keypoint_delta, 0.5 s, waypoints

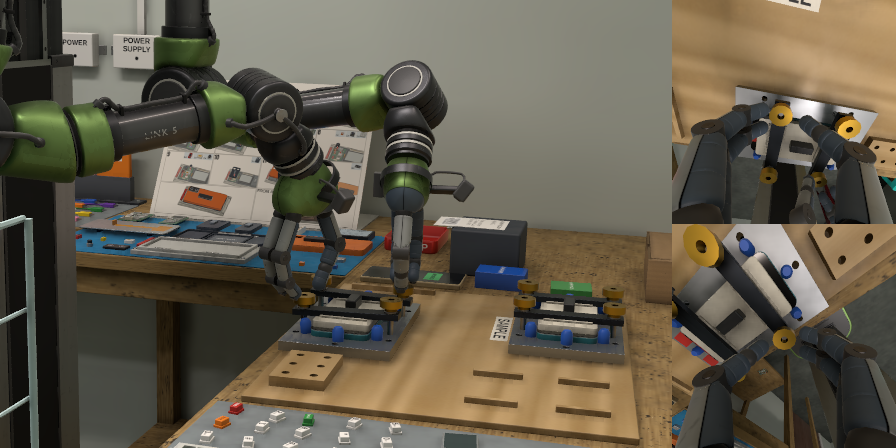R -31 335 1301, 0 100 0, -72 0 -69, 33, tips 0 -26 146, 12 25 147, -12 24 146. L 96 335 1351, 0 100 0, -14 0 -99, 33, tips 0 26 145, 12 -25 147, -12 -25 147. Base. Camera 411, 1 20 98, 100 -3 0

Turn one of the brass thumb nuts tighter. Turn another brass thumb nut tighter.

R501514500481500481519500519t500509500i500492500m500491500 L501513501504499527496500475t500493500i500507500m500510500 B500500500
